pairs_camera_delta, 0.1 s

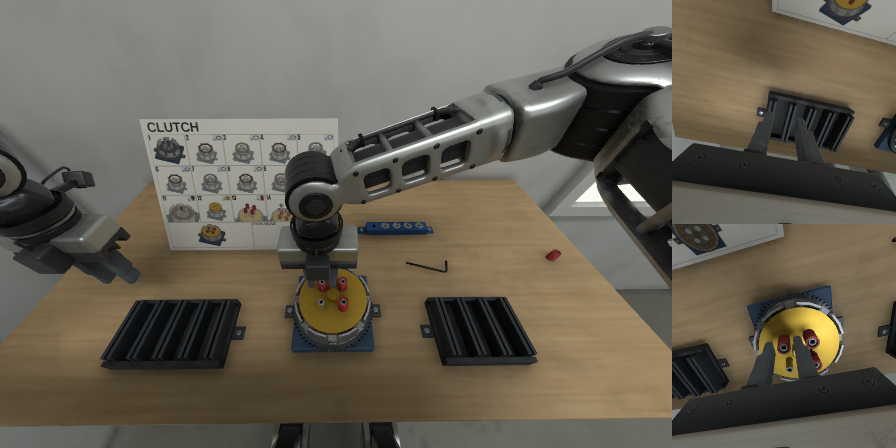R -25 100 403, 0 68 73, 100 -1 0, 27. L -360 84 371, 0 68 73, 100 0 0, 30. Base. Head 0 47. Camera 1311, 0 -68 -73

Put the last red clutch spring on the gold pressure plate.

R: position x=+0 y=-5 z=-6 | L: position x=+0 y=+0 z=+0 | base forward=+0 left=+0 turn_left=+0.0
